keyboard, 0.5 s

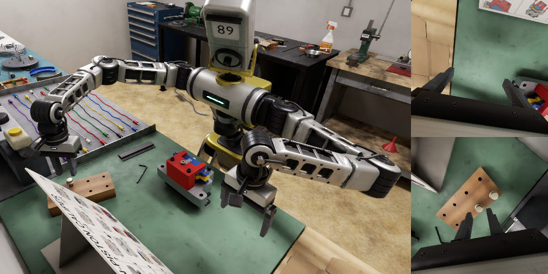R -396 561 608, 0 100 0, -100 0 1, 32. L 125 516 425, 1 100 0, -73 0 68, 110. Base. Camera 664, 3 56 83, 100 -6 0

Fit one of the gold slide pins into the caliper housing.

R> d1 f25
